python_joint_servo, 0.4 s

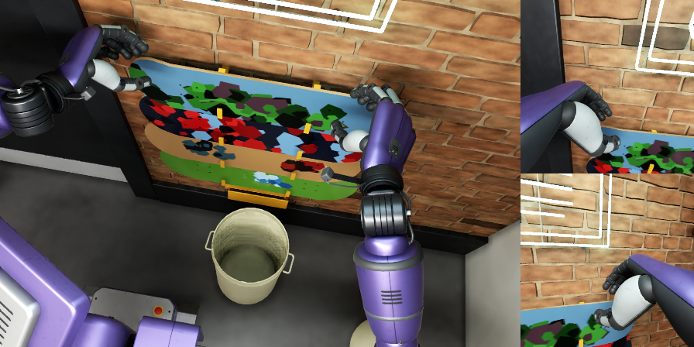R joints -2 85 43 112 77 -57 57, 726 -670 1457, 61 40 -68, 78 -45 44, 64, tips 26 37 218, 37 127 219, 7 127 219, -22 128 213, -48 131 191. L joints 111 16 -74 106 50 -87 120, 764 -124 1452, 41 -58 -71, -91 -36 -23, 63, tips 26 -37 218, 37 -126 219, 7 -127 219, -22 -127 213, -48 -131 191. Torso joints 483. Camera 78 -498 2493, 39 2 -92, 16 -99 5
right.servo_j([-0.031, 1.483, 0.745, 1.955, 1.343, -0.990, 0.993])
right.gripper.move(0.064)
right.move_thumb(0.026, 0.037, 0.218)
right.move_index(0.037, 0.127, 0.219)
right.move_middle(0.007, 0.127, 0.219)
right.move_ring(-0.022, 0.128, 0.213)
right.move_little(-0.048, 0.131, 0.191)
left.servo_j([1.935, 0.280, -1.287, 1.849, 0.873, -1.519, 2.092])
left.gripper.move(0.063)
left.move_thumb(0.026, -0.037, 0.218)
left.move_index(0.037, -0.126, 0.219)
left.move_middle(0.007, -0.127, 0.219)
left.move_ring(-0.022, -0.127, 0.213)
left.move_little(-0.048, -0.131, 0.191)
torso.move(0.483)

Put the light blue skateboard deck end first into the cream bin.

right.servo_j([-0.082, 1.624, 0.650, 1.824, 1.530, -0.829, 0.819])
right.move_index(0.037, 0.126, 0.219)
right.move_ring(-0.022, 0.127, 0.213)
left.servo_j([1.932, 0.260, -1.331, 1.809, 0.811, -1.453, 1.993])
left.move_thumb(0.026, -0.038, 0.218)
